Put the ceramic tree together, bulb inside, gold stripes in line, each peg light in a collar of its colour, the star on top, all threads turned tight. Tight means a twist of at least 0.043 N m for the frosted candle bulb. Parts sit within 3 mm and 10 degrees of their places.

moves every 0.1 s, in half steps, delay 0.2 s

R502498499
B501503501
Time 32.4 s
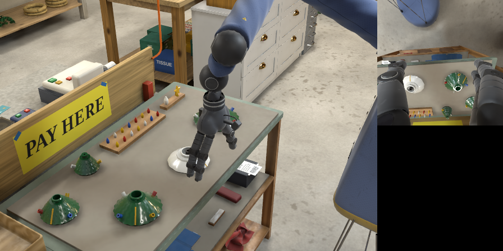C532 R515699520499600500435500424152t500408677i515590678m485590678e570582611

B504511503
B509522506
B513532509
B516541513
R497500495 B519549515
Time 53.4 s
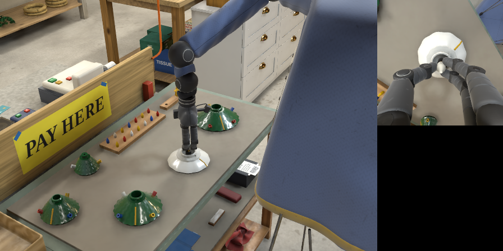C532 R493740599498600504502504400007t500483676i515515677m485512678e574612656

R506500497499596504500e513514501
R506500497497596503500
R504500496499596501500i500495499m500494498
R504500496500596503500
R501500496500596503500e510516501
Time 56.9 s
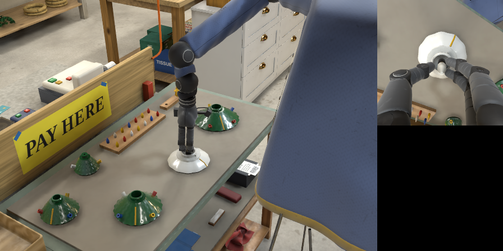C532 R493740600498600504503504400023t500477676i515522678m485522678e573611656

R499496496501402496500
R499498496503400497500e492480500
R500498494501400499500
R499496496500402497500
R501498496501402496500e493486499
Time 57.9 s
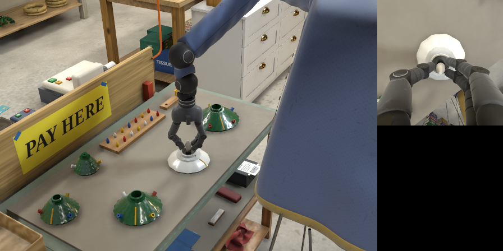C532 R493741599498600504596501529023t500477676i515522678m485522678e568602655

R503498494503402497500
R503496497501402496500
R503496497501402496500
R503498497501402496500t500501500i500499500m500499500e491482497
R503496497501400496500t500504499i500497499m500497499
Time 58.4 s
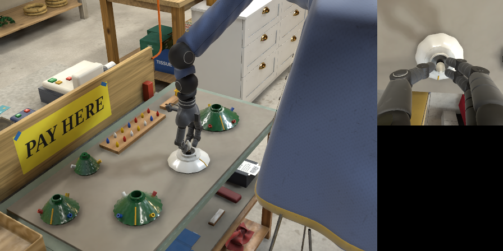C532 R493740599498600504535497594023t500477676i515522678m485522678e565597654

R501496496500406497500t500505500i500495500m500495500
R503498497500438497500e494488497
Rt500504501i500496501m500496501
Rt500499500i500496500m500495500
R500496497500500500500i500495500m500495500
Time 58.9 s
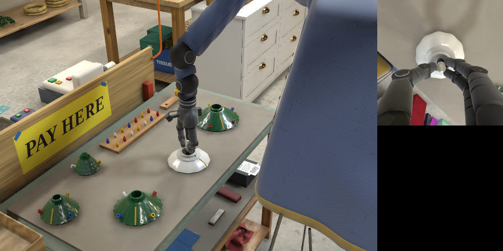C532 R493741598498600504463496593014t500481677i515518678m485518678e562593653

Ri500495500m500494500
Ri500499500m500495500
Rt500502499i500499499m500499499
Rt500505498i500497498m500498498
Rt500506498i500495498m500497498
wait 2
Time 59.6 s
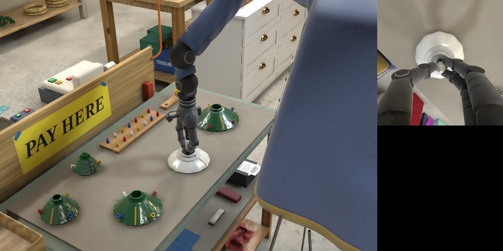C532 R493740598498600504463496593009t500481676i515514678m485512678e562593653

R500498497500542503500m500496499
R500498497500582503500
R500498497499598504500e514522505
R497498497499598504500t500505498i500495498m500496498
R497496497499598504500t500506498i500494498m500496498
R499498499500598503500
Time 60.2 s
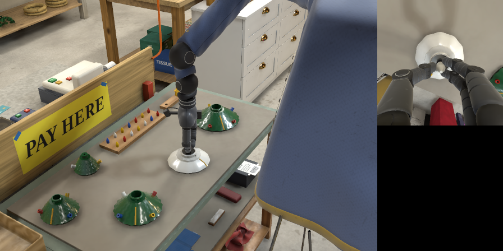C532 R493741598498600504536497593009t500481676i515514678m485512678e564597654

R497498500500598503500m500495498e511520505
R497496500499598504500
R497496500499598504500e517518505
R499498501499600504500
R499498501499600504500
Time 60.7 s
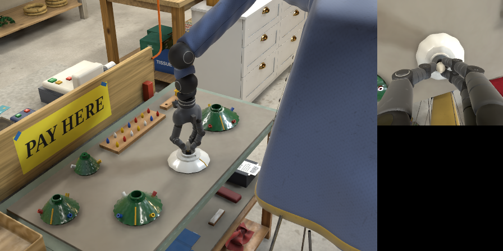C532 R493741598498600504593501537008t500481676i515513678m485512677e568602655

R499498501500600503500e513518504
R500498503500598503500
R500498503500598503500e513514504
R501498501499598504500
R501498501499598504500
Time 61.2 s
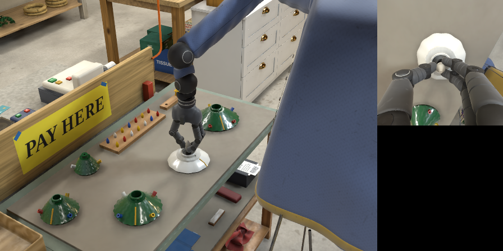C532 R493741599498600504580504441008t500482676i515513678m485512678e570607656

R501498501500598503500e510516501
R501498501500600503500
R503498500500600503500
R503498500499598504500e516518501
R503498500499598504500
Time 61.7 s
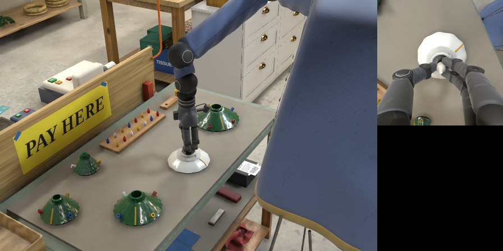C532 R493741599498600504510504401008t500482676i515513678m485513678e573612656

R504498499500598503500e510514501
R504498499500600503500
R503498497500600503500
R503498497500596503500e510514501
R503498497499594504500
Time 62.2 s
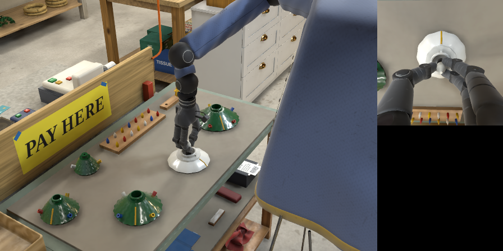C532 R494741599498600504421501438008t500482676i515513678m485513678e575616656

R503498497499594504500e511512500
R503498497500596503500
R500498497500596503500
R500498497500594503500e510516501
R500498497499594504500
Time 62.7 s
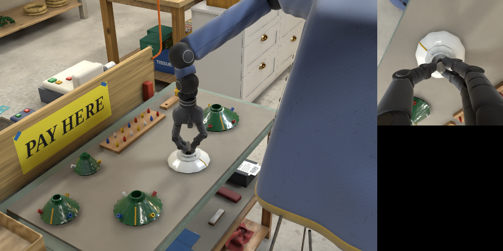C532 R494741599498600504401497513008t500482676i515513678m485512678e577620656

R500498497500574503500t500503499i500497499m500497499e506510500
R501498499501536501500t500501500i500501500m500501500
Rt500499500i500502500m500502500
Rt500497500i500503500m500503500
R501498499500498500500t500496500i500504500m500504500
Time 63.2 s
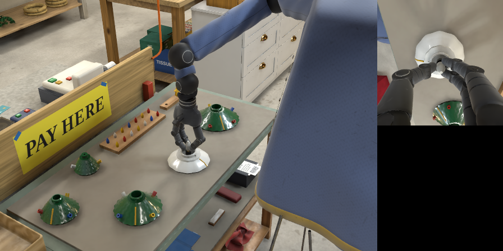C532 R494741599498600504420496560010t500481676i515514678m485513678e577622656

Rt500495500i500507500m500508500
Rt500497500i500508500
Rt500499500i500505500
R501496496500478500500t500501500i500502500
R501496496501442499500e503490503
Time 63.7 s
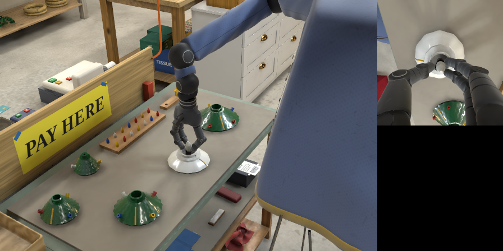C532 R494741599498600504420496560023t500476676i515522678m485521678e578622656

R501498499503416497500
R500498500501406496500
R500496500501406496500e499488501
R500496500501406496500
R501498499503404497500e496482501
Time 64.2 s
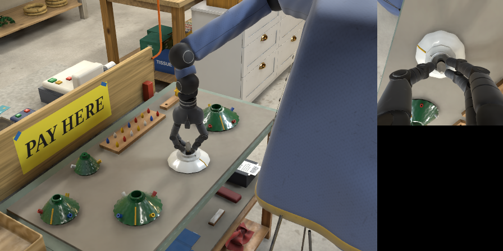C532 R494741599498600504400498492023t500477676i515523678m485522678e577619656

R501498499503404497500
R499496499501404496500
R499496499501402496500
R499496499501402496500e496484501
R500496500501402496500
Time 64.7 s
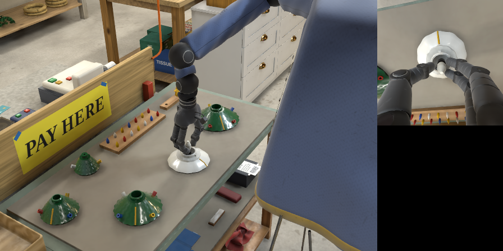C532 R493741599498600504444502417023t500477676i515523678m485522678e575615656

R499496499503402497500
R500498497503402497500e494484500
R499498496501402496500
R497496497501402496500
R499498496501400496500e494488500
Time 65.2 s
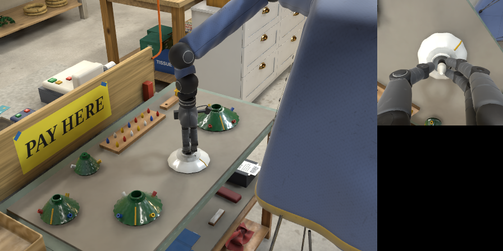C532 R493741600498600504531505405023t500477676i515523678m485522678e572610656

R499496496501400499500
R500496494501402499500e496484499
R501498496501402496500
R501498496501402496500e490480499
R499498496503402497500
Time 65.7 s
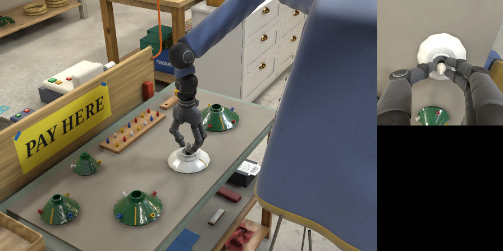C532 R493741599498600504595503468023t500477676i515523678m485522678e570606655

R500496494503402497500
R501496496501402496500e494484500
R503496497501402496500
R501496496501402496500
R503498494501400496500e492482500
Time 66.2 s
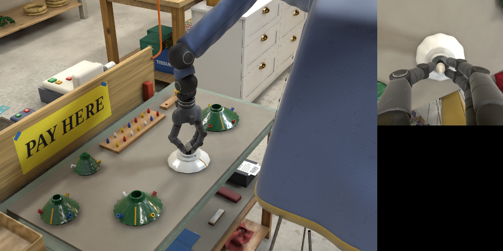C532 R493741599498600504583500556023t500477676i515523678m485522678e567601655

R501498496501400499500
R503498497501402499500e493478499
R503496497501402496500
R503494497501402496500t500503499i500497499m500497499
R503498497501408496500t500504500i500495500m500496500
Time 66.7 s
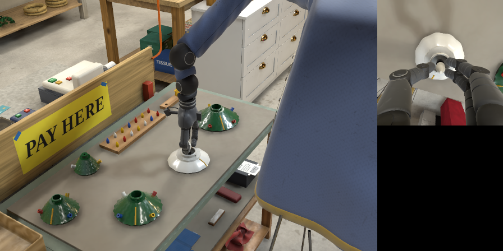C532 R493741598497600504506496600023t500477676i515523678m485522678e563595654

R501498499501442499500
Rt500503501i500496501m500497501
R503498497500498500500t500498500i500496500m500496500
Rt500498500i500495500m500495500
Ri500495500m500495500
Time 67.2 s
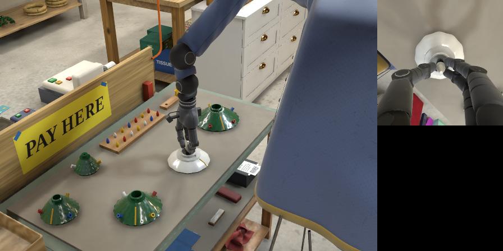C532 R493741598498600504462495593014t500480677i515517678m485517678e562594653

Ri500500499m500495500
Ri500501500m500495500
Ri500498500m500499500
Rt500503499i500495499m500498499
R500496497t500506498i500493498m500496498
Rt500507497i500493497m500495497
Rt500506498
